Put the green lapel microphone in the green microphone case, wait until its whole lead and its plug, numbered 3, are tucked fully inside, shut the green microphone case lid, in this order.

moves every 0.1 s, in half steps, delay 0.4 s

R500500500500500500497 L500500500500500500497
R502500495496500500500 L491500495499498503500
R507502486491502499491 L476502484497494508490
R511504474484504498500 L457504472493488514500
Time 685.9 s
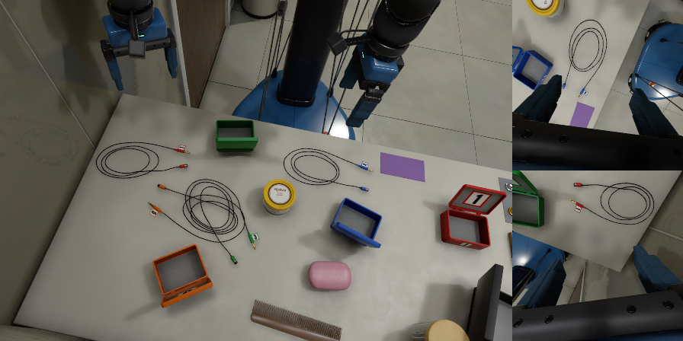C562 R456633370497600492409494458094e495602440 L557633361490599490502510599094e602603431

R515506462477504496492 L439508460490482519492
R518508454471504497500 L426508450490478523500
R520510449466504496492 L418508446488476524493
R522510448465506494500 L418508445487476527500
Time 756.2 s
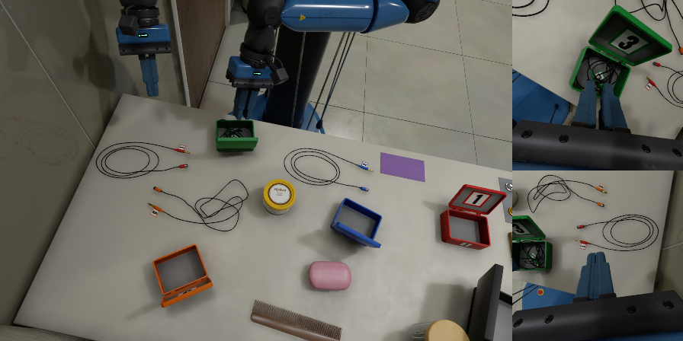C562 R457644369508583444402496481000e498606466 L504662371485590459408472473011e591609414

L494500485513556481500
L494500485513556481500
L495498486513556481500
L498498487513556481500
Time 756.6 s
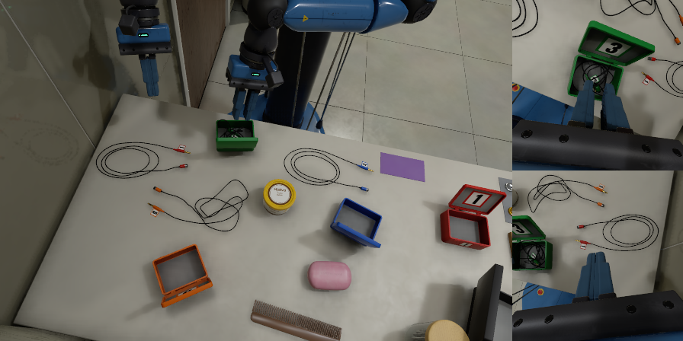C562 R458644369508583444402496481000e498606466 L504658367484593466403479490015e588609413

L499502488513552481500
L497508490509540486500
L499514491506526491500
L499520496
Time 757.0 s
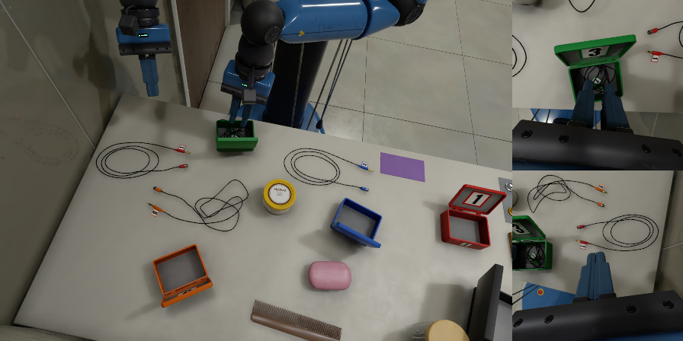C562 R458644369508583444402496481000e498606466 L502658364487598483405493531015e581609409

L500524500
L501516502
hold
hold
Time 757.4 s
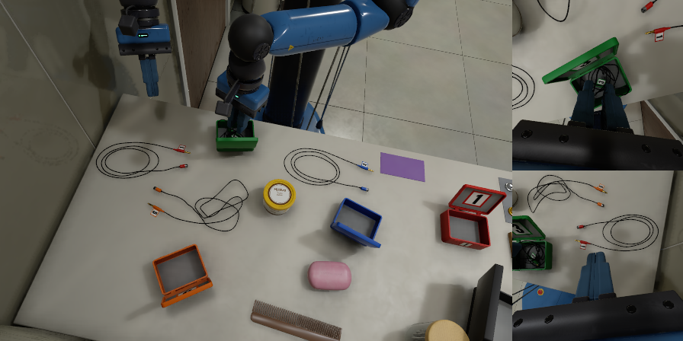C562 R457644369508583444402496481000e498606466 L502659362494600493419500558015e574608405

hold
L500500500500502500495
hold
hold
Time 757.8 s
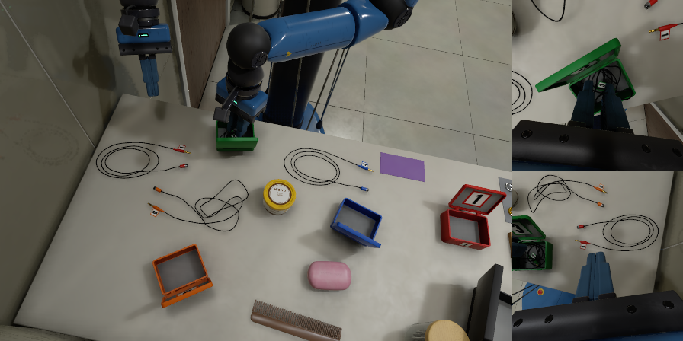C562 R458644369508583444402496481000e498606466 L502663362495600493419500559015e574608405

L500498500500500500497
hold
L500500500500498500497
L500500500
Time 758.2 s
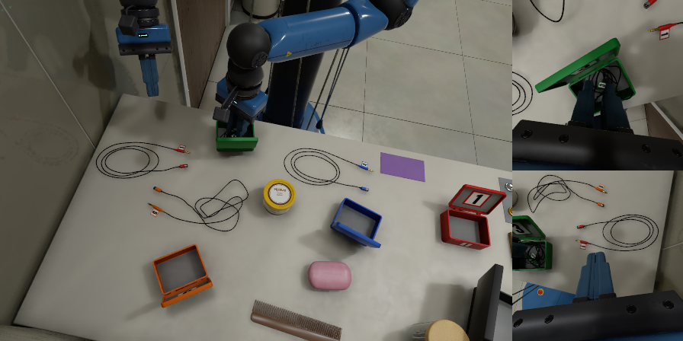C562 R457644369508583444402496481000e498606466 L502663362495600493420500560010e574608405

hold
hold
hold
L508506504502484499500
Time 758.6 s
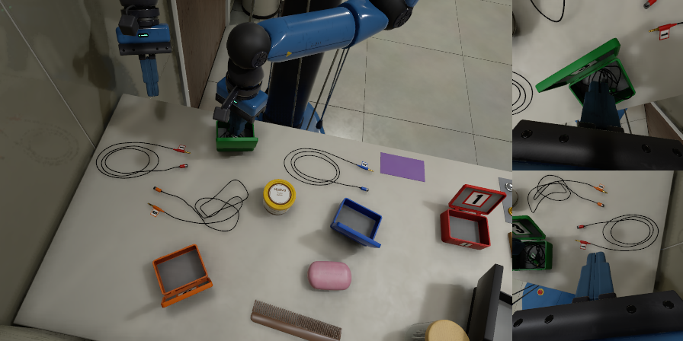C562 R458644369508583444402496481000e498606466 L502663362495600493419500559001e574608405

L515512507505468496500
L519516509505460496500
L516518508505460496500
L510522510504468495500
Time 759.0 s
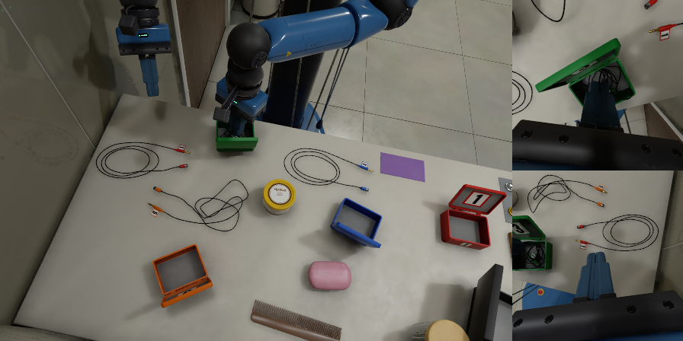C562 R458644369508583444402496481000e498606466 L502663362495600493419500559001e574608405

L503522508501476494500
L500524507498482494500
L498524507497484492500
L496524505499486491500
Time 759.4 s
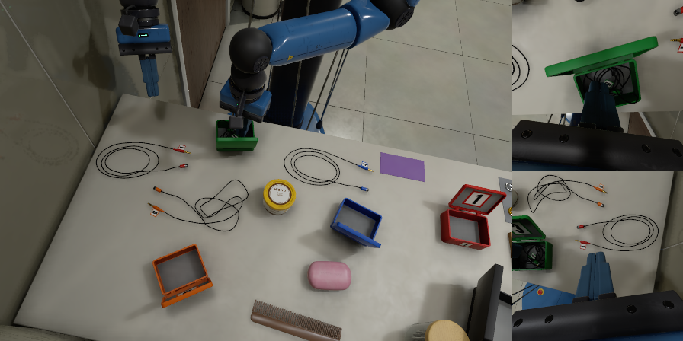C562 R458644369508583444402496481000e498606466 L506667364499600496405501532001e575608405

L496520505500488493500
L498512504499492496500
hold
hold
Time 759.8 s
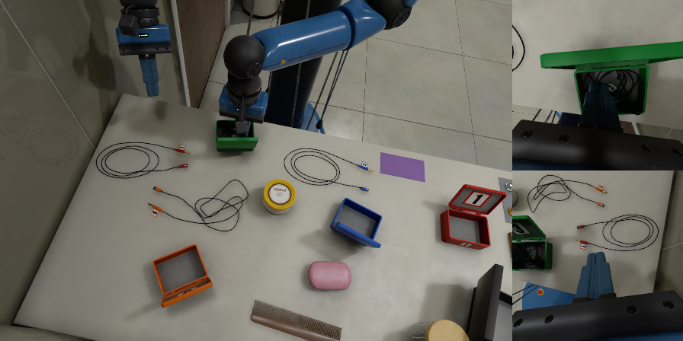C562 R458644369508583444402496481000e498606466 L506672365505600495402506519001e573607405

hold
hold
hold
hold
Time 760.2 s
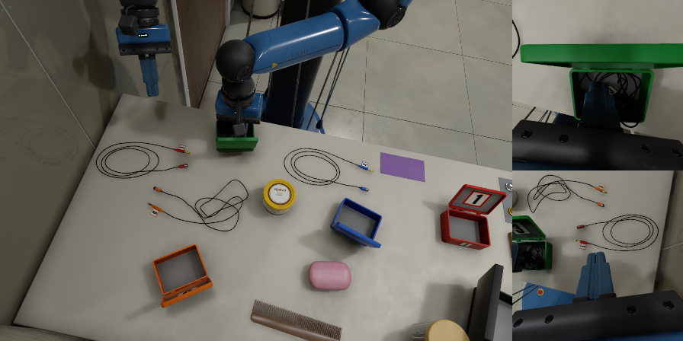C562 R457644369508583444402496481000e498606466 L505675366509600495401509513001e571607404

hold
hold
hold
hold
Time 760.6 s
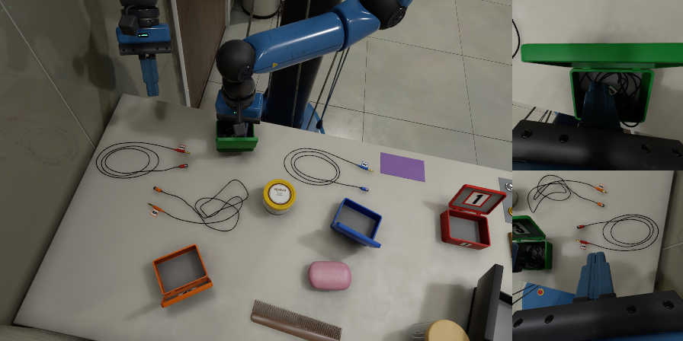C562 R458644369508583444402496481000e498606466 L505675366509600496401509513001e571607404

hold
hold
L500500500498500501514
L500500500498500501510
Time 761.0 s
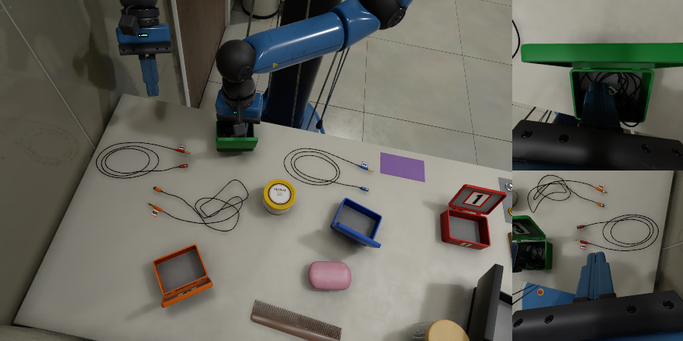C562 R458644369508583444402496481000e498606466 L505675366509600496401509513001e571607404

hold
hold
hold
hold
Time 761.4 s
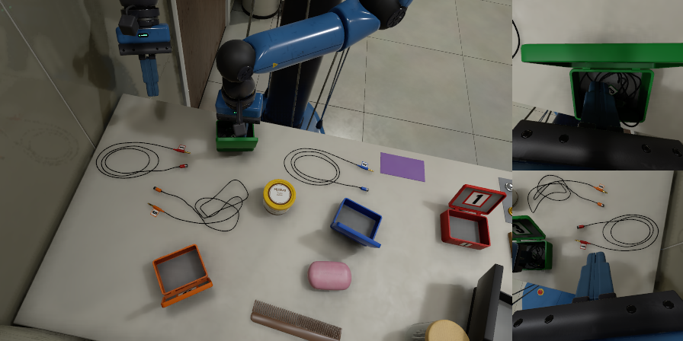C562 R458644369508583444402496481000e498606466 L505675366508600495401509513001e571607404

hold
hold
L500488500
L498474501
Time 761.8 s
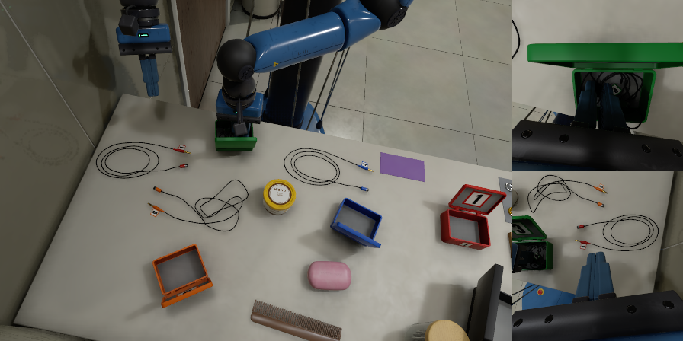C562 R458644369508583444402496481000e498606466 L505674366508600495401509513010e571607404

L496464501
L495464504
L491468509498496507500
L486474515493490515503
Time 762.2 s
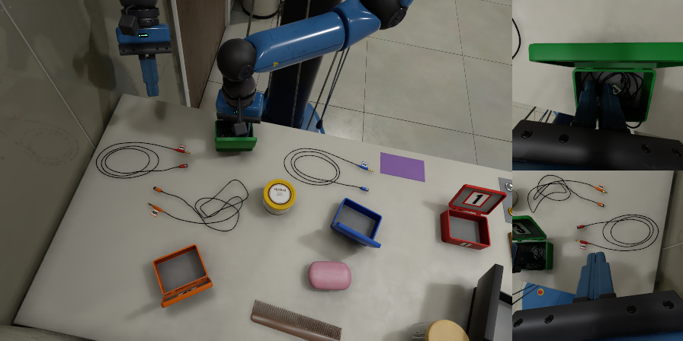C562 R458644369508583444402496481000e498606466 L505674366508600495401509513010e571607405

L480482524488484524503
L474488532484480532497
L471496536486484528500
L470502534491490519496
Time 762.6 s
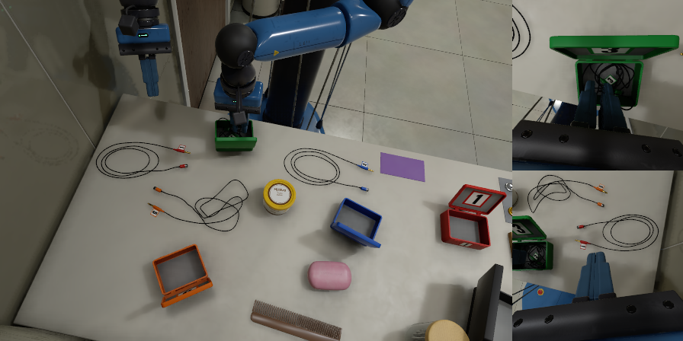C562 R457644369508583444402496481000e498606466 L504666367506600494401507512010e572607405

L471506528496494508497
L475510523
L485506513
L496500505501500502497
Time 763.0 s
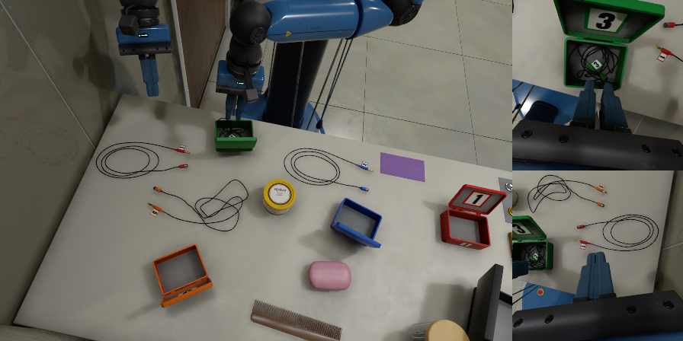C562 R458644369508583444402496481000e498606466 L499663373488598484401487499005e581609410

hold
L502500499
hold
hold
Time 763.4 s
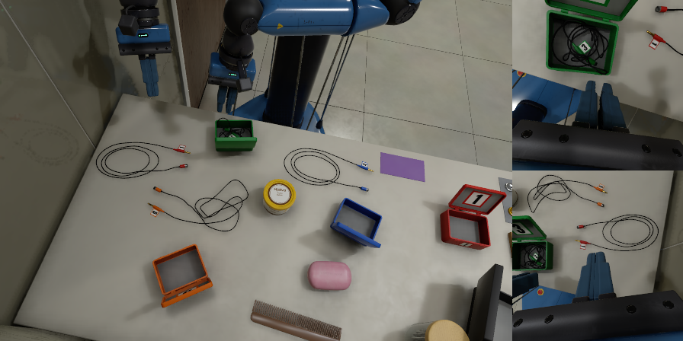C562 R457644369508583444402496481000e498606466 L493665378485597481401484497000e580608411

L500498500500500500497
L500498500
hold
hold
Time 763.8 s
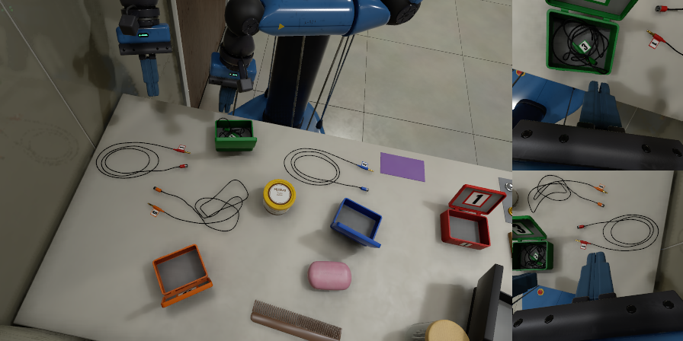C562 R458644369508583444402496481000e498606466 L494665378484597482401483497002e580608411

hold
L500500497503480500518
L500498493508458501500
L500496490511446502500
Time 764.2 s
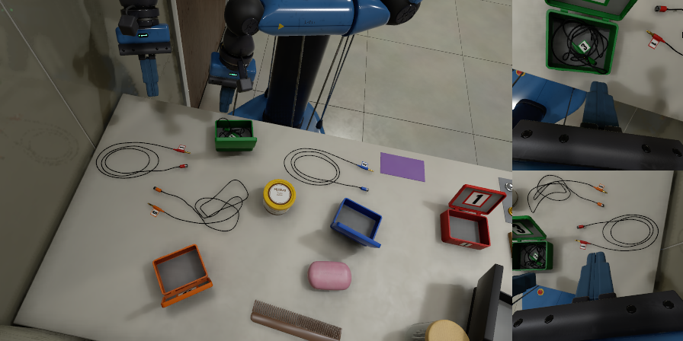C562 R457644369508583444402496481000e498606466 L493665378484597482401483497000e580608411

L503498490511440502500
L501498492511438502500
L500496490512438503500
L500496490512438503500
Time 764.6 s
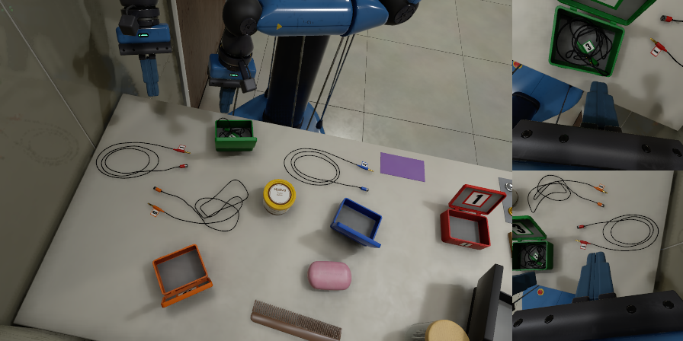C562 R458644369508583444402496481000e498606466 L494664378486597482403483481000e578608410

L501496492511438502500
L500498493511438502500
L500500493512440503500
L500504493510450503500
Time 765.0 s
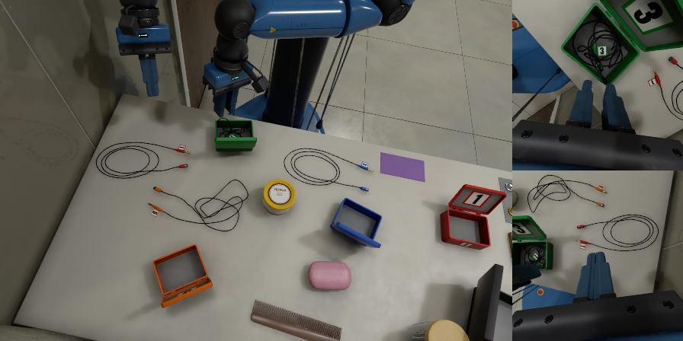C562 R458644369508583444402496481000e498606466 L494664375492599486423485438018e574608408

L501510492506464501500
L501518492503482500500
L501522494
L499514498
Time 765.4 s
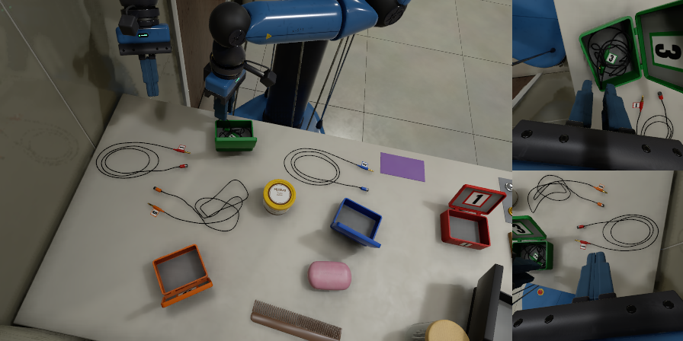C562 R457644369508583444402496481000e498606466 L494664373495600492461491408018e571607406

hold
hold
hold
L500496500
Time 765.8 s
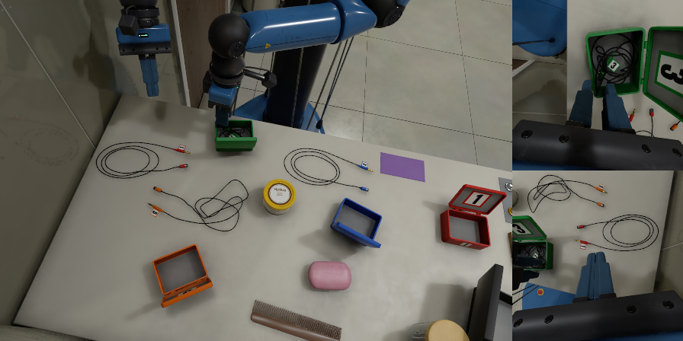C562 R458644369508583444402496481000e498606466 L494667372496600495477494403018e570607406

L500492500500500500495
hold
hold
hold
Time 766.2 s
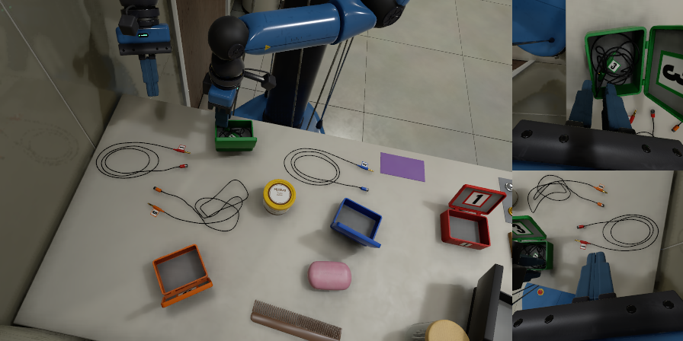C562 R458644369508583444402496481000e498606466 L494668372496600495477494403018e570607405

hold
L500500500500500500496
hold
L500500500500500500497
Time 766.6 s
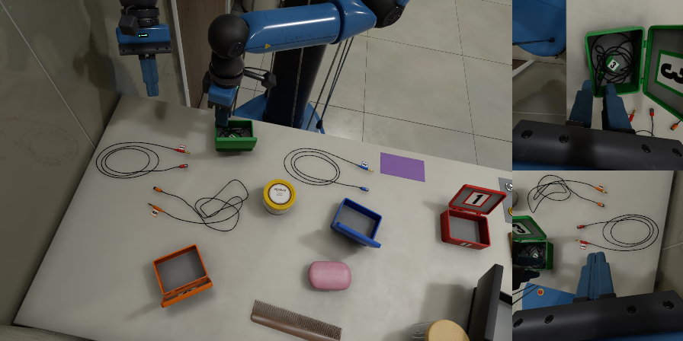C562 R458644369508583444402496481000e498606466 L494667372496600495477494403014e570607405

hold
L501498502500500500497
hold
hold
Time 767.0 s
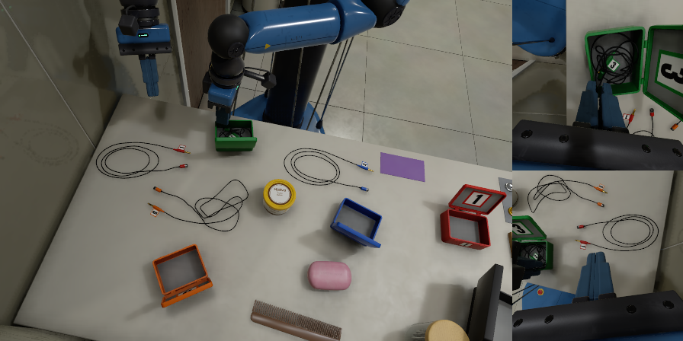C562 R458644369508583444402496481000e498606466 L494667372496600495477494403002e570607405

hold
hold
hold
hold
